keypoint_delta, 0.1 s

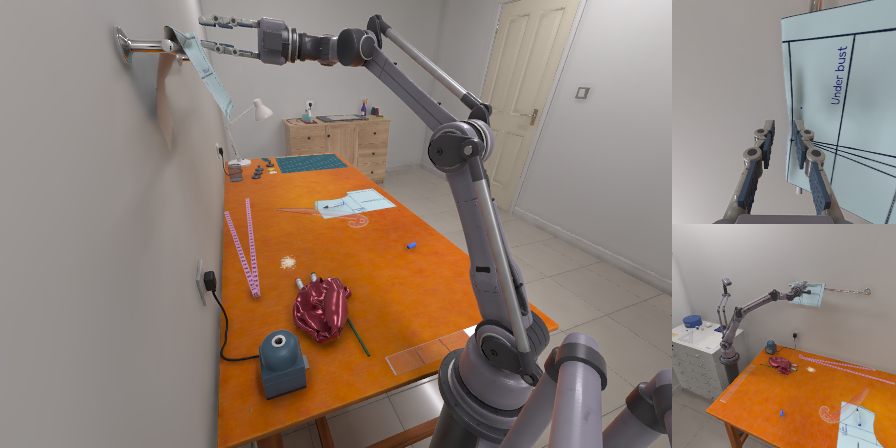R -248 -61 663, -97 -11 -20, -11 99 -2, 25. Camera 633, 0 49 87, 100 0 0

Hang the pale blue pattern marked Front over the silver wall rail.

R547495511499491502499521503
